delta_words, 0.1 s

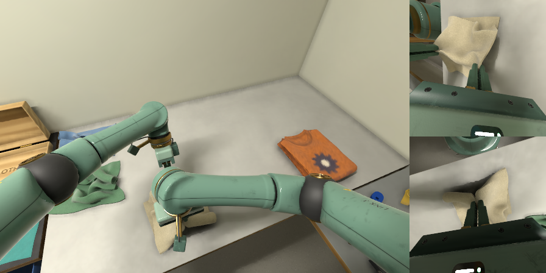R -64 564 189, -3 100 7, -94 0 -34, 4. L -112 570 320, 16 87 -46, -29 49 82, 4. Base. Head -6 49. Camera 1458, 0 75 66, 100 0 0

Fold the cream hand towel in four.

R up 20 near 1 tipaway 0 close 2 L left 1 up 21 tipaway 3 tipleft 1 close 4 B500500500
